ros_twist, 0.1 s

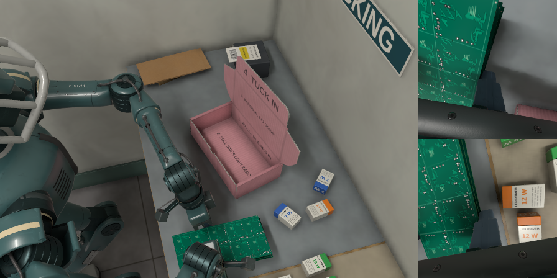R 413 -334 819, 28 13 -95, -15 -97 -18, 0. L 430 -205 816, 22 -22 -95, 13 97 -19, 0. Base. Camera 257 -652 1821, 23 56 -80, 92 -39 -1

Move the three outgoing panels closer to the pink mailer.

right_twist: {linear: {x: -0.020, y: 0.195, z: -0.007}, angular: {x: -0.04, y: 0.01, z: -0.54}}
right_gripper: {position: 0.000}
left_twist: {linear: {x: 0.041, y: 0.181, z: -0.003}, angular: {x: -0.03, y: 0.00, z: -0.55}}
left_gripper: {position: 0.000}
cmd_vel: {linear: {x: 0.000, y: 0.000}, angular: {z: 0.00}}
